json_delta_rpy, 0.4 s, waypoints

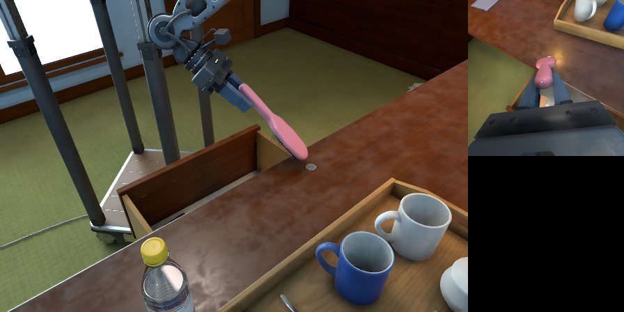R 397 -518 161, 74 -8 -67, -10 -99 0, 28. Camera 499 -1215 580, -15 76 -63, 99 15 -5

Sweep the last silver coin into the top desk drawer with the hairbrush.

{"arm": {"position": {"x": 45.4, "y": 35.2, "z": -5.6}, "rotation": {"roll": 0.5, "pitch": 0.1, "yaw": -2.8}, "grip": 0.00}}
